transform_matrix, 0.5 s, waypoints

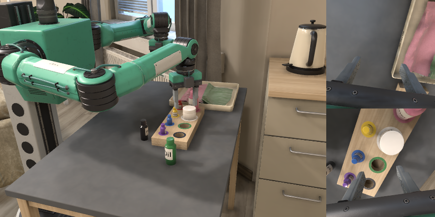R 618 -26 919, 1 0 -100, 82 57 1, 63. L 417 314 964, 0 -1 -100, 100 0 0, 79. Base. Camera 863 -1016 1355, -29 87 -41, 95 31 -4
right matrix: -0.571 0.821 0.006 0.618 0.821 0.571 0.003 -0.026 -0.001 0.007 -1.000 0.919; gripper: 0.063
left matrix: 0.003 1.000 0.003 0.417 1.000 -0.003 -0.005 0.314 -0.005 0.003 -1.000 0.964; gripper: 0.079
base: 0.000 0.000 0.000

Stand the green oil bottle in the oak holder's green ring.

right matrix: -0.043 0.999 0.009 0.622 0.999 0.043 -0.003 -0.229 -0.003 0.009 -1.000 0.917
left matrix: 0.003 1.000 0.003 0.417 1.000 -0.003 -0.004 0.313 -0.004 0.003 -1.000 0.965
